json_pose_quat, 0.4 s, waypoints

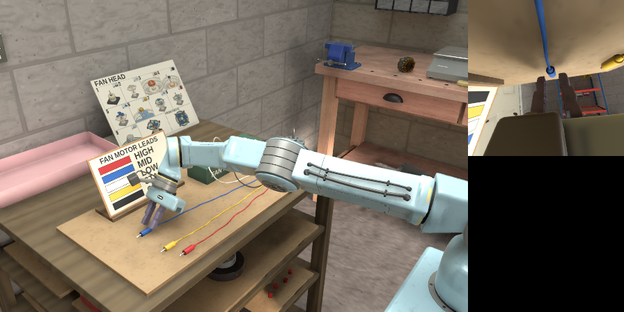R 773 225 840, 1 64 -77, -100 0 -1, 19. Base. Camera 18 790 1484, 57 -69 -45, -77 -64 0
{"arm": {"position": [0.773, 0.225, 0.840], "rotation": [0.246, -0.666, 0.663, 0.236], "gripper": 0.019}, "base": [0.000, 0.000, 0.000]}

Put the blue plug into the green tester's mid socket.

{"arm": {"position": [0.773, 0.238, 0.826], "rotation": [0.244, -0.670, 0.660, 0.237]}}
